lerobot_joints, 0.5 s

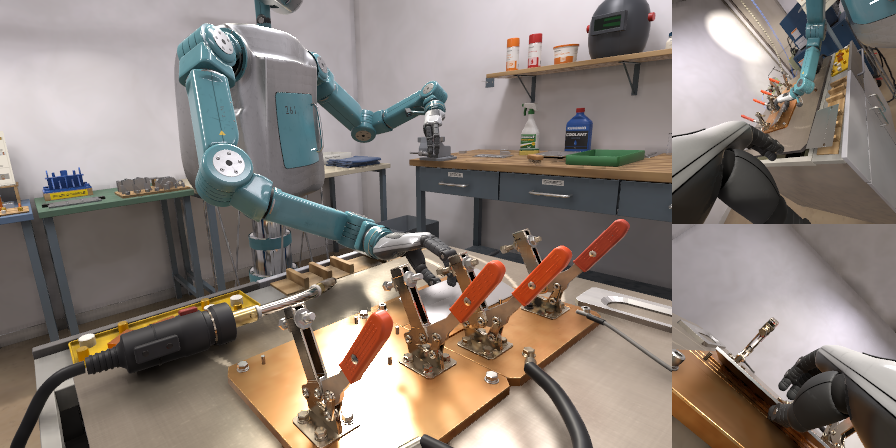R joints 28 32 -60 76 -52 -67 114, 561 -331 834, 62 -34 -70, 61 -35 71, 21, tips 15 42 124, 20 79 123, 3 78 124. L joints 24 49 -7 102 93 -86 -55, 424 284 1007, 4 -17 -98, -24 96 -18, 96, tips 15 12 123, 21 -106 124, 4 -106 125. Torso joints 373. Base. Camera 670 -1003 1119, -40 88 -24, 92 40 -6
{"right_j1.pos": 27.6, "right_j2.pos": 32.5, "right_j3.pos": -59.6, "right_j4.pos": 76.0, "right_j5.pos": -51.6, "right_j6.pos": -67.0, "right_j7.pos": 113.7, "right_grip.pos": 22, "right_thumb_x.pos": 15.3, "right_thumb_y.pos": 42.4, "right_thumb_z.pos": 124.4, "right_index_x.pos": 20.4, "right_index_y.pos": 79.0, "right_index_z.pos": 122.9, "right_middle_x.pos": 3.1, "right_middle_y.pos": 78.4, "right_middle_z.pos": 123.8, "left_j1.pos": 24.3, "left_j2.pos": 48.6, "left_j3.pos": -6.6, "left_j4.pos": 102.0, "left_j5.pos": 93.3, "left_j6.pos": -86.2, "left_j7.pos": -54.9, "left_grip.pos": 100, "left_thumb_x.pos": 15.1, "left_thumb_y.pos": 12.0, "left_thumb_z.pos": 123.1, "left_index_x.pos": 21.2, "left_index_y.pos": -105.6, "left_index_z.pos": 124.2, "left_middle_x.pos": 4.1, "left_middle_y.pos": -106.2, "left_middle_z.pos": 125.3, "t1.pos": 372.6, "forward.pos": 0.0, "left.pos": 0.0, "turn_left.pos": 0.0}

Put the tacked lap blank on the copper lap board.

{"right_j1.pos": 27.1, "right_j2.pos": 31.5, "right_j3.pos": -59.6, "right_j4.pos": 74.9, "right_j5.pos": -52.1, "right_j6.pos": -67.6, "right_j7.pos": 113.9, "right_grip.pos": 18, "right_thumb_x.pos": 16.4, "right_thumb_y.pos": 46.7, "right_thumb_z.pos": 123.3, "right_index_x.pos": 20.5, "right_index_y.pos": 79.2, "right_index_z.pos": 122.9, "right_middle_x.pos": 3.1, "right_middle_y.pos": 78.3, "right_middle_z.pos": 123.8, "left_j1.pos": 24.2, "left_j2.pos": 48.6, "left_j3.pos": -6.6, "left_j4.pos": 102.1, "left_j5.pos": 93.3, "left_j6.pos": -86.1, "left_j7.pos": -54.9, "left_grip.pos": 100, "left_thumb_x.pos": 15.1, "left_thumb_y.pos": 12.0, "left_thumb_z.pos": 123.1, "left_index_x.pos": 21.2, "left_index_y.pos": -105.6, "left_index_z.pos": 124.2, "left_middle_x.pos": 4.1, "left_middle_y.pos": -106.2, "left_middle_z.pos": 125.3, "t1.pos": 372.7, "forward.pos": 0.0, "left.pos": 0.0, "turn_left.pos": 0.0}
